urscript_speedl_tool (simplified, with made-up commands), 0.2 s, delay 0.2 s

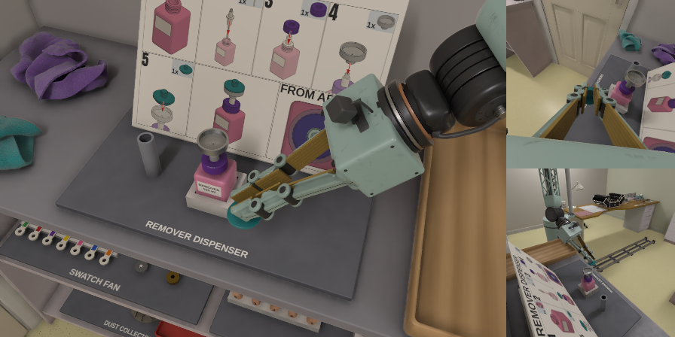R 0 514 372, -75 66 -3, -4 0 100, 15. Camera 668, 1 76 65, 100 -1 0

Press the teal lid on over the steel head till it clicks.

speedl(in_tool([0.151, 0.166, -0.034, -0.13, 0.02, 0.10]), a=5)
rq_move(243)
